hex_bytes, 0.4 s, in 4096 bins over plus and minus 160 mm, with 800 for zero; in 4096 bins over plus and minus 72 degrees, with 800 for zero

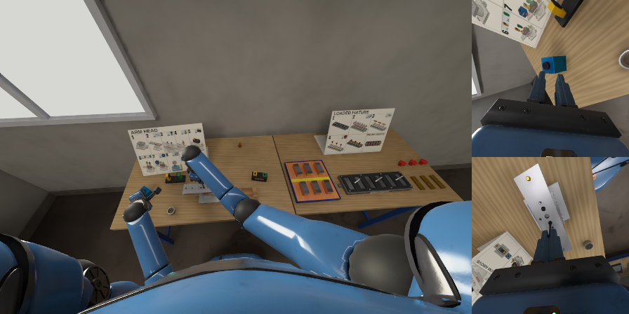R -179 725 392, 0 100 0, -17 0 -99, 4. L -459 746 315, -40 71 58, 42 71 -57, 22. Base. Camera 889, 0 80 60, 100 0 0

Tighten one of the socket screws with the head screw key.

8087F78038107FED9AFFF800800800800800800C2C800800800
